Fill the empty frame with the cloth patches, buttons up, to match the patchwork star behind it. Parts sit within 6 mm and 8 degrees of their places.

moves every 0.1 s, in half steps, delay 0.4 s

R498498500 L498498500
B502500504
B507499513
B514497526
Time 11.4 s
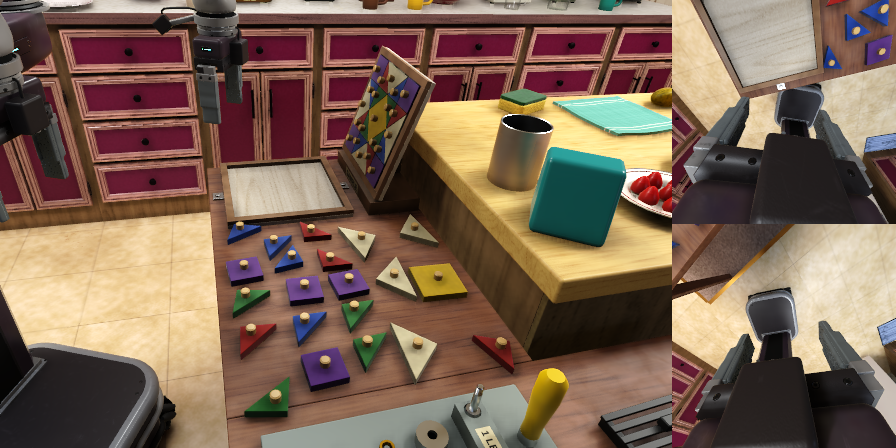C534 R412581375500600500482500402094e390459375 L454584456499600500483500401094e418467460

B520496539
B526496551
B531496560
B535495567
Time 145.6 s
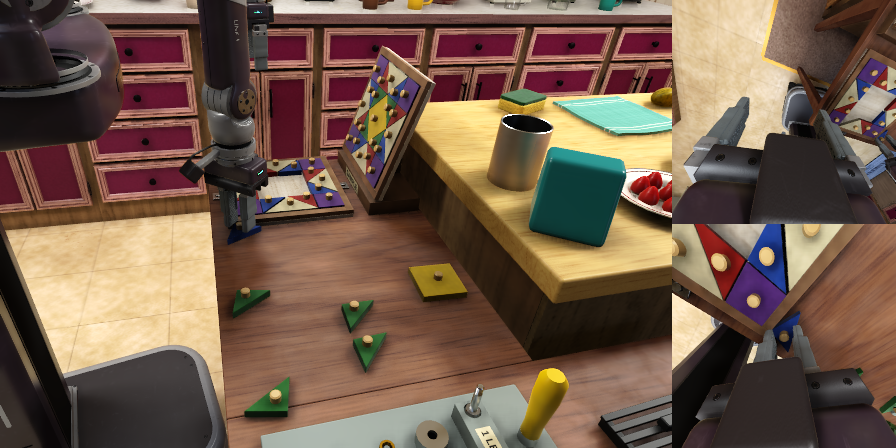C534 R465624426501600500591499458026e457498419 L456583533501600500543500410094e424470507

R500494498
R500474500
R500456502500502500500
R498458517500516500500
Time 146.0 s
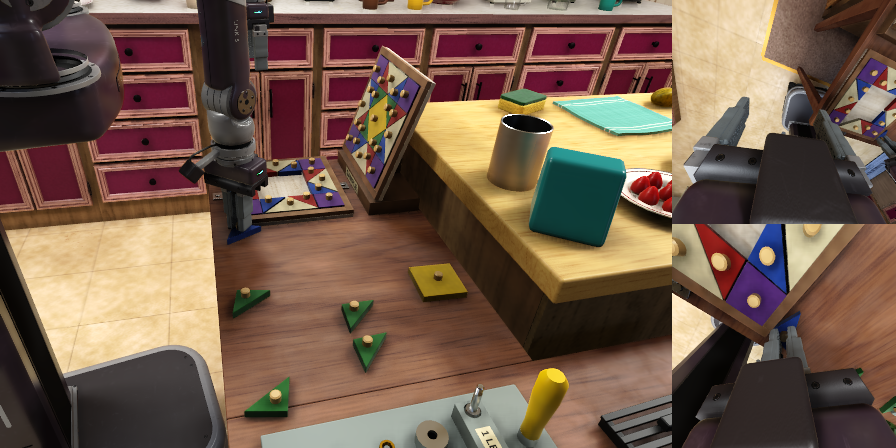C534 R465624426501600500591499458012e457498419 L456583533501600500543500410094e424470507

R497468536500532500500
R494474557500548500500
R493478572500562500500e471490532 Le500500502
R491486579500566500500
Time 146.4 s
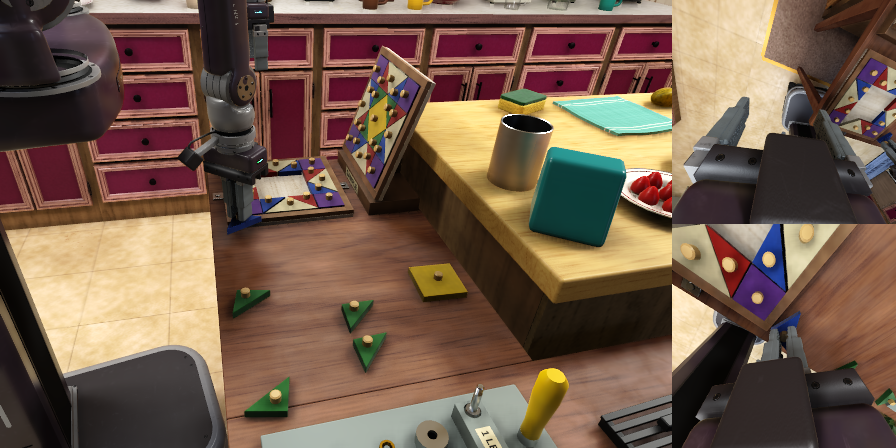C534 R465618427501600500590499455012e457493419 L456583533501600500543500410094e424470507

R491494581500566500500
R493502580502568501500
R493506580502568501500
R493506578502564500500
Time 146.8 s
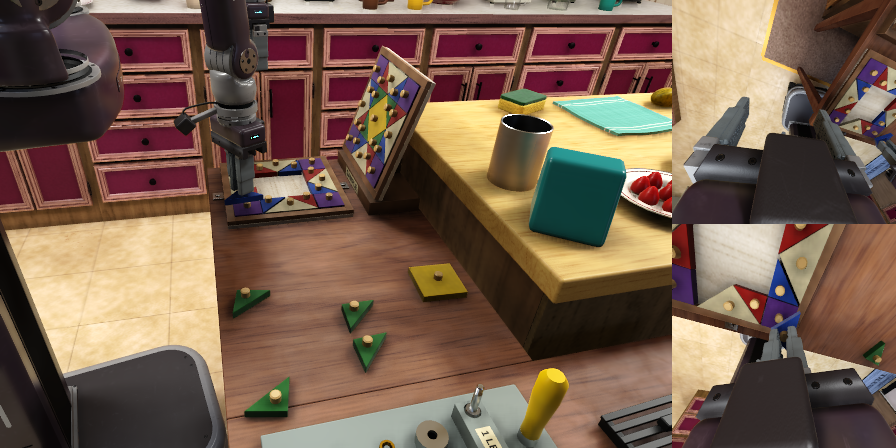C534 R464612441501600499565499424012e452489425 L456584534501600500543500410094e424470507

R493506572502560500500
R495506555502548500500
R497504538502534500500
R499502519502518500500
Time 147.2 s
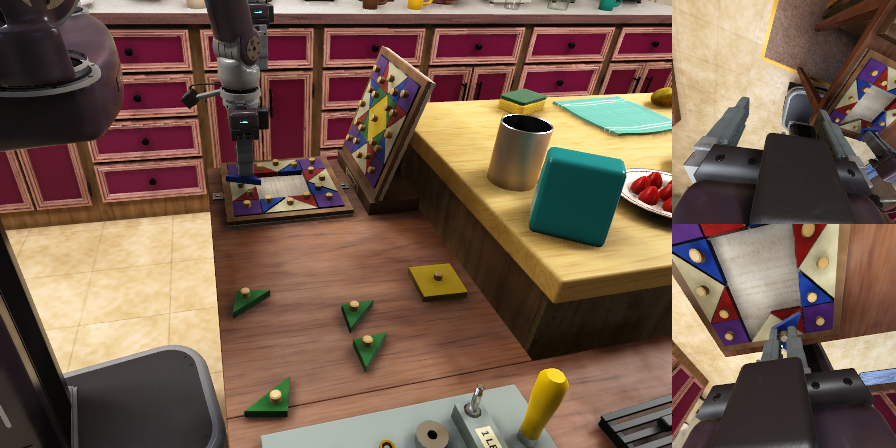C534 R462613459500600499520499402012e448492434 L456584534501600500543500410094e424470507

hold
hold
R499500496
hold
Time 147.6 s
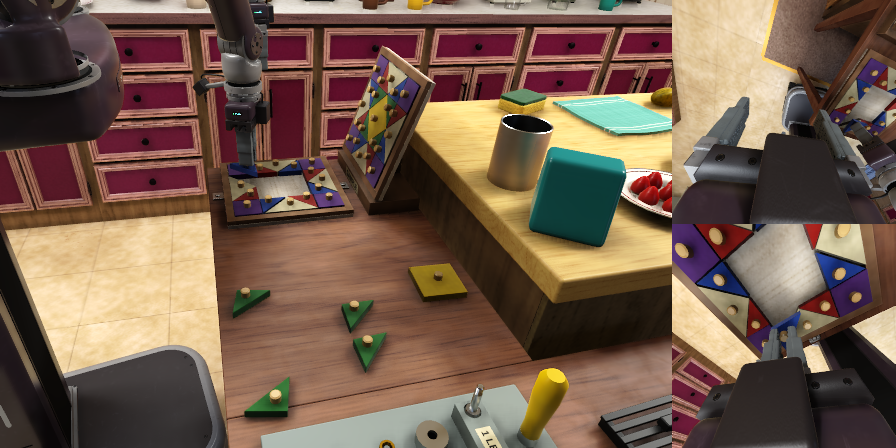C534 R461614470501600499488499401012e446496440 L456584534501600500543500410094e424470507

hold
hold
hold
hold
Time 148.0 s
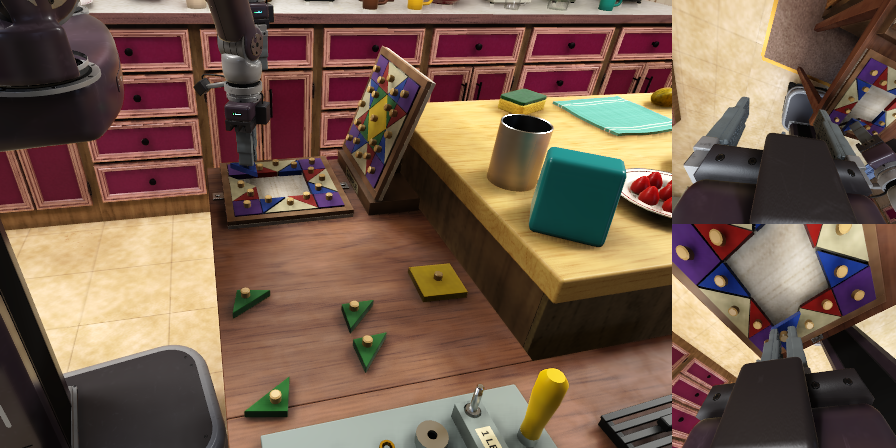C534 R461614470501600499487499401012e446497440 L456584534501600500543500410094e424470507

R499498496
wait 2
R500510498
R498522499
R498526499
R498522499
R496516499
R494510500
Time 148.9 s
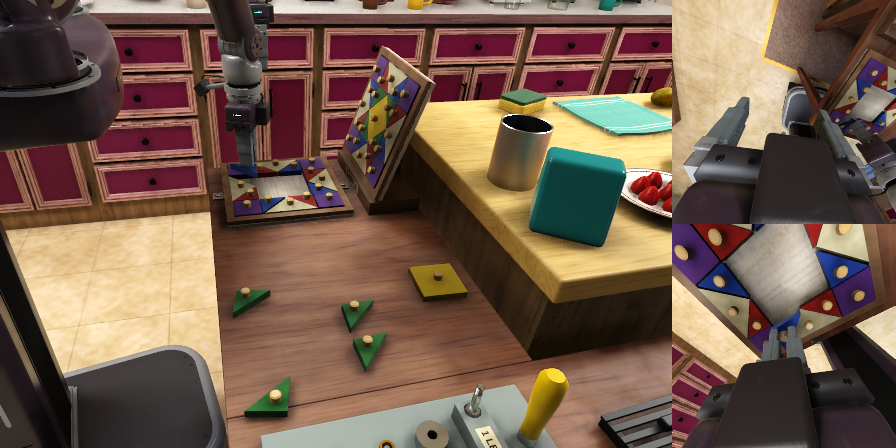C534 R461616470500600499487499401012e446499441 L456584534501600500543500410094e424470507

R496506499
R498502499
hold
hold
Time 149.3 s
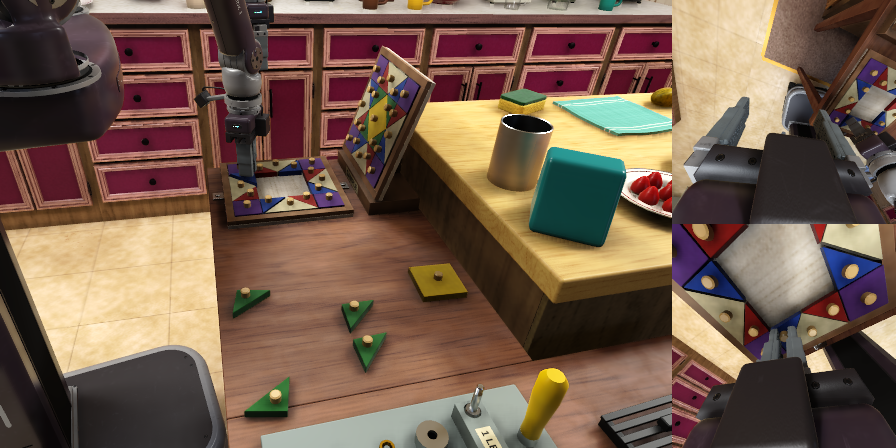C534 R461620470501600499487499401012e447502442 L456584534501600500543500410094e424470507

R500500498500500500510
R500500498500500500506
hold
hold
